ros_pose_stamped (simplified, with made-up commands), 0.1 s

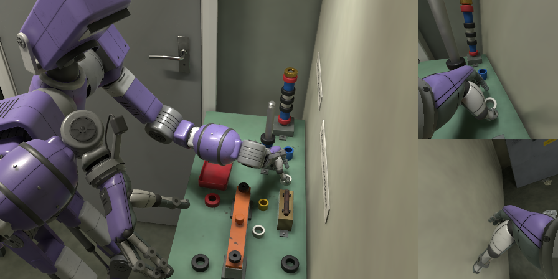R 397 -376 1258, 85 7 -52, -7 -97 -25, 96, tips 15 -12 123, 21 106 124, 4 106 125, -13 107 122. L 611 252 824, 53 1 -85, 2 -100 1, 33, tips 15 -13 125, 15 -80 125, 6 -44 75, -10 -40 66. Base. Camera 519 -823 1852, -11 75 -65, 99 15 0
right_pose: {position: {x: 0.3966, y: -0.3763, z: 1.2581}, orientation: {x: -0.868, y: 0.092, z: -0.479, w: 0.092}}
right_gripper: {position: 0.0960}
right_thumb: {thumb_x: 0.0150, thumb_y: -0.0120, thumb_z: 0.1231}
right_index: {index_x: 0.0211, index_y: 0.1056, index_z: 0.1242}
right_middle: {middle_x: 0.0040, middle_y: 0.1063, middle_z: 0.1253}
right_ring: {ring_x: -0.0125, ring_y: 0.1067, ring_z: 0.1216}
left_pose: {position: {x: 0.6110, y: 0.2524, z: 0.8237}, orientation: {x: -0.961, y: -0.012, z: -0.275, w: 0.001}}
left_gripper: {position: 0.0333}
left_thumb: {thumb_x: 0.0149, thumb_y: -0.0134, thumb_z: 0.1245}
left_index: {index_x: 0.0153, index_y: -0.0799, index_z: 0.1255}
left_middle: {middle_x: 0.0061, middle_y: -0.0435, middle_z: 0.0747}
left_ring: {ring_x: -0.0098, ring_y: -0.0403, ring_z: 0.0665}
base: {forward: 0.0000, left: 0.0000, turn_left: 0.000}

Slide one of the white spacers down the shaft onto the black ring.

right_pose: {position: {x: 0.3968, y: -0.3762, z: 1.2579}, orientation: {x: -0.868, y: 0.092, z: -0.479, w: 0.093}}
left_pose: {position: {x: 0.6109, y: 0.2525, z: 0.8082}, orientation: {x: -0.961, y: -0.012, z: -0.275, w: 0.000}}
left_gripper: {position: 0.0332}
left_thumb: {thumb_x: 0.0149, thumb_y: -0.0137, thumb_z: 0.1245}
left_index: {index_x: 0.0154, index_y: -0.0795, index_z: 0.1255}
left_middle: {middle_x: 0.0061, middle_y: -0.0428, middle_z: 0.0742}
left_ring: {ring_x: -0.0098, ring_y: -0.0404, ring_z: 0.0668}
base: {forward: -0.0001, left: 0.0002, turn_left: 0.000}
